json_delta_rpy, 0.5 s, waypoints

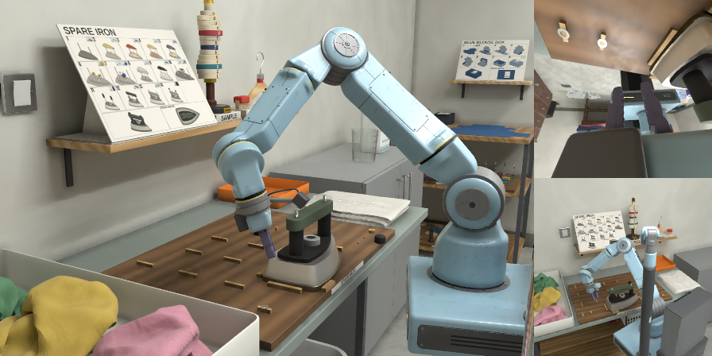R 452 176 134, -31 -8 -95, 24 -97 0, 23. Base. Camera 223 1192 513, 22 -95 -22, -97 -23 0

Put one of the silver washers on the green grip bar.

{"arm": {"position": {"x": 8.9, "y": 39.2, "z": -84.9}, "rotation": {"roll": 0.9, "pitch": -2.7, "yaw": -20.1}}}
